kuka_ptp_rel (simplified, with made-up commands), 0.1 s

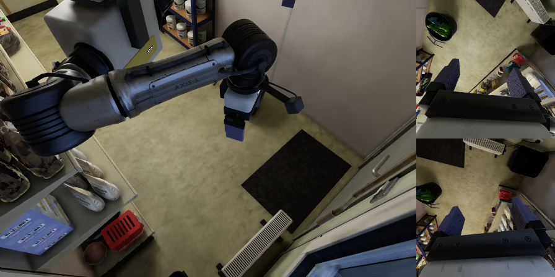R joints 132 38 -114 91 118 -91 48, 534 -225 1349, 8 -2 -100, -2 -100 2, 94. L joints 134 46 -117 89 119 -97 38, 520 311 1352, 0 0 -100, 0 -100 0, 94. Torso joints 745. Base. Camera 597 -557 1786, -22 48 -85, 92 39 -1

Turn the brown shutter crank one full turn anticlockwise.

R: PTP_REL {A1 -0.59, A2 0.14, A3 -0.80, A4 1.40, A5 -4.21, A6 3.26, A7 2.21}
R: GRIP(54.0)
